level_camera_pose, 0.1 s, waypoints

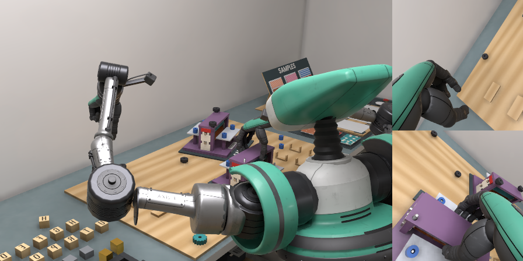R 189 632 1428, -1 100 0, -78 0 62, 59, tips 16 9 124, 21 83 125, 4 83 126, -12 83 122, -27 92 108. L -222 514 1281, 0 100 0, 39 0 -92, 15, tips 15 -26 124, 15 -68 126, 7 -44 74, -10 -40 66, -22 -39 60. Base. Camera 1566, 1 37 93, 100 -2 0
R547658607499600500422500562059t500500500i500500500m500500500r500500500l500500500 L445628570500600500539500408015t500500500i500500500m500500500r500500500l500500500 B500500500

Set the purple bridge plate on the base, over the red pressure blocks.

R547658607499600500422500562066t500494500i500505500m500505500r500505500l499505498 L445629570499600500539500408015l501500499 B500499500
